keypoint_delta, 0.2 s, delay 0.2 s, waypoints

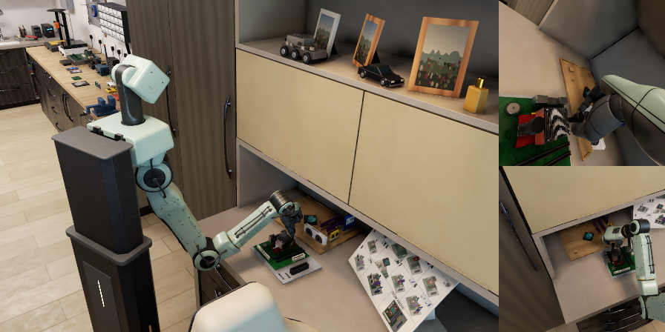R 188 1057 1410, 28 96 1, 17 -6 98, 16, tips 20 32 149, 21 81 150, 8 53 88, -13 48 79. Base. Camera 1148, 0 47 88, 100 -1 0

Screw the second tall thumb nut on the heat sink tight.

R511498501474504502481505491t500500500i500500500m500500501r500500500 B500500500
